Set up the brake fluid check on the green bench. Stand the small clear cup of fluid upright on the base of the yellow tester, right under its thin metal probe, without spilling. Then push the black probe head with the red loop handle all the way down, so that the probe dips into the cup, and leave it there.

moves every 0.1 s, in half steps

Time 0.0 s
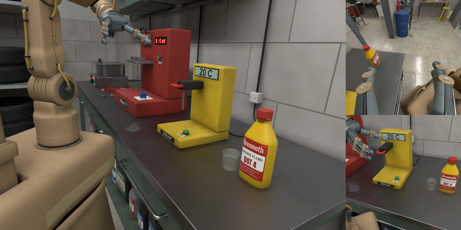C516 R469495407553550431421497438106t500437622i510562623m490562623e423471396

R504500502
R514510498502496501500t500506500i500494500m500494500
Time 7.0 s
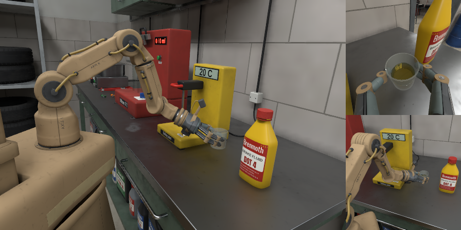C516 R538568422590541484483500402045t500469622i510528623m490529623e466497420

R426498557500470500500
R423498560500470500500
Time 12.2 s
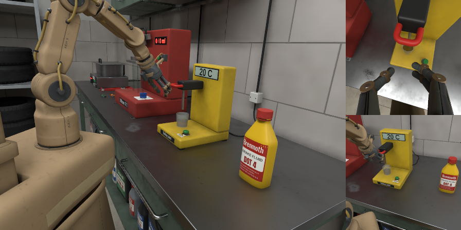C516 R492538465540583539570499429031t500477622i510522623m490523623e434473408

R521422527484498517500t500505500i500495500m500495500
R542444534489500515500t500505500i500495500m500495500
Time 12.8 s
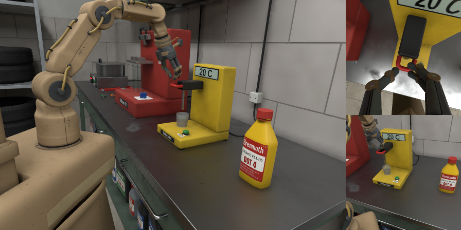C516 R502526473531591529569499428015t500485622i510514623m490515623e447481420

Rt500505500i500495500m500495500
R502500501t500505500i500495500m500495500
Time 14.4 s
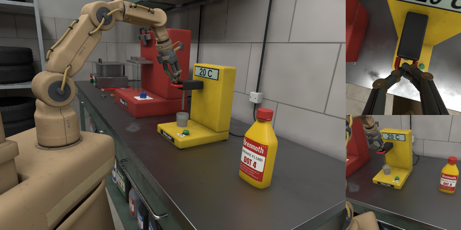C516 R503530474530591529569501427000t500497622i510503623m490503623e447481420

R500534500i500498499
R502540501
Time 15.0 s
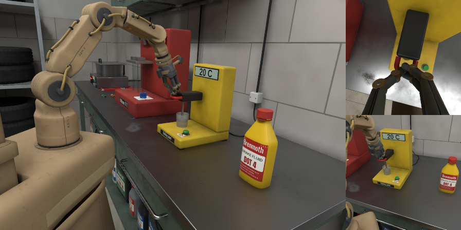C516 R503543473530591529569501427000t500496622i510503623m490502622e448482421

R502526501
R502520501
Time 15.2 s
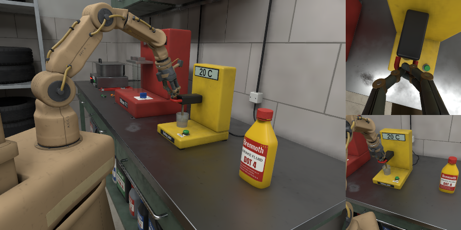C516 R503546473530591529569501427000t500496622i510503623m490502622e448482421

R503512503
R503510503
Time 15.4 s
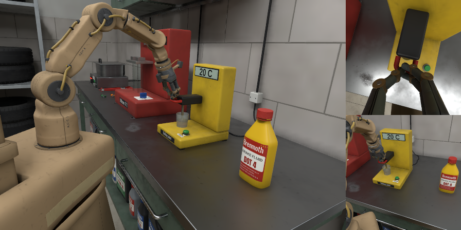C516 R503546473531591530569501427000t500496622i510503623m490501621e448482421

Rt500506497i500495498m500498500
Rt500509495i500493497m500495499
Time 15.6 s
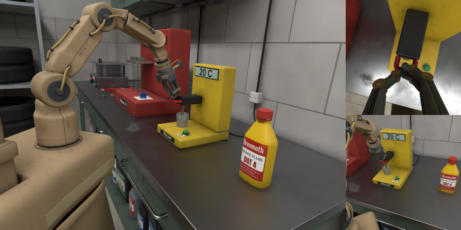C516 R503546473531590530569500427000t500497622i510503623m490501621e448482421

R503506503t500508496m500496499
R499486502t500493503i500509503m500510505
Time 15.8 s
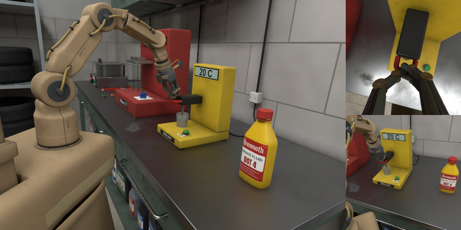C516 R503546473530591530569501427000t500497621i510502622m490501621e448482421

R490464498t500462507i500534507m500540508
R470440484t500445503i500550504m500551504
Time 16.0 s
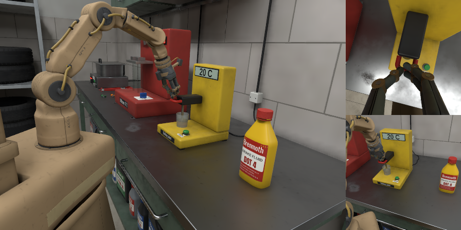C516 R502543473530591529569501427011t500487625i510512626m490513627e447481420

R451432473t500450497i500550497m500548497
R437442465m500530494
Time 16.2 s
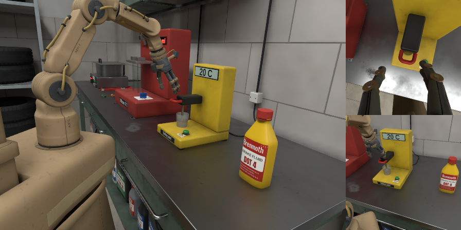C516 R496535470531590530569500427083t500449627i510546628m490547628e442477416

R431456463t500487495
R443470470
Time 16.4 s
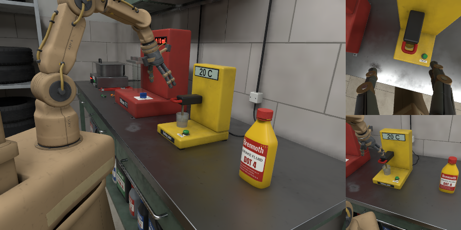C516 R489530466531590530569500427106t500438623i510560624m490560624e435473410

R461480478t500498499i500503499
R481492489
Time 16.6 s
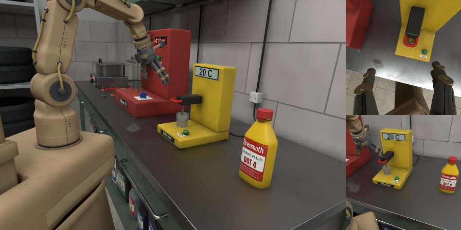C516 R484527463531590530569500427106t500437622i510562624m490562624e432472407

hold
hold
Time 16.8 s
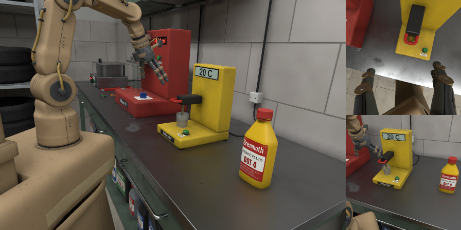C516 R483527463531590530569501427106t500436622i510563623m490562624e431472406

hold
R502500501
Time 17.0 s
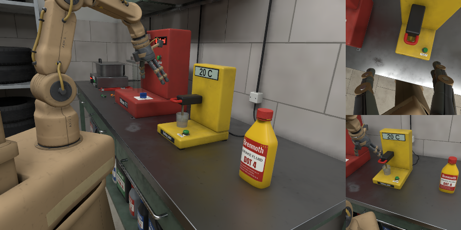C516 R483527463530591529569501427106t500436622i510563623m490562624e431472407

hold
hold
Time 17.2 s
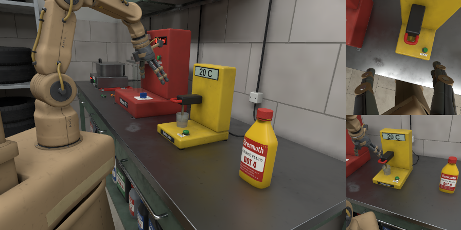C516 R483527463530591529569501427106t500436622i510563623m490562624e431472407

hold
hold
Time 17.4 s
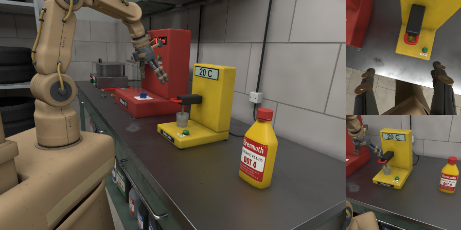C516 R483527463530591529569501427106t500436622i510563623m490562624e431472407

hold
hold
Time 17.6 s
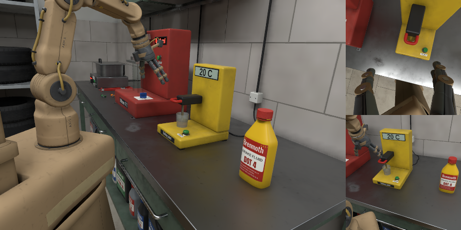C516 R483527463530591529569501427106t500436622i510563623m490562624e431472407

hold
hold
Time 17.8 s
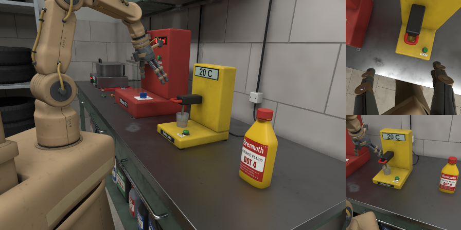C516 R483527463530591529569501427106t500436622i510563623m490562624e431472407

hold
hold
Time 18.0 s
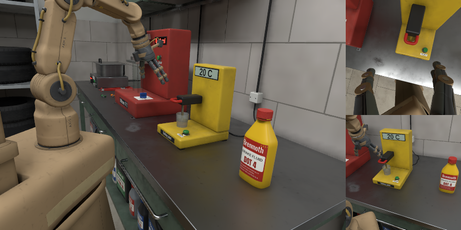C516 R483527463530591529569501427106t500436622i510563623m490562624e431472407

done
